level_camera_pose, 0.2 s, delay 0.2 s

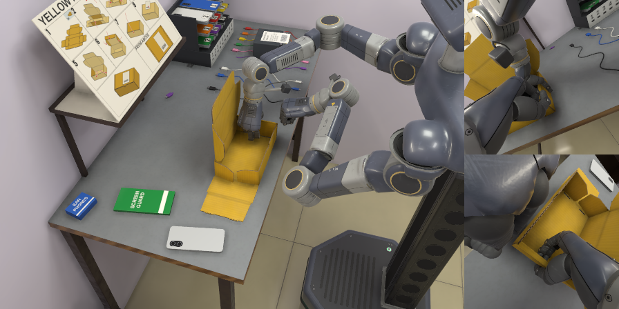R 65 987 1047, 9 92 38, -23 39 -89, 7, tips 15 36 123, 22 58 123, 6 58 123, -10 43 55, -22 42 51. L 163 926 1022, -22 97 13, 94 24 -25, 0, tips 35 -66 101, 20 -42 64, 6 -40 64, -10 -38 59, -22 -38 55. Base. Camera 1005, -1 73 69, 100 2 0
R516747512509592538477539411007t500500500i500500500m500500500r500500500l500500500 L541731505478597513594524475000t500500500i500500500m500500500r500500500l500500500 B500500500

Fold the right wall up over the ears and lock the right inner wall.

R517748512510592539478540411000t499507498i500500501m500498498 L536733510479592533590532470000r500500499
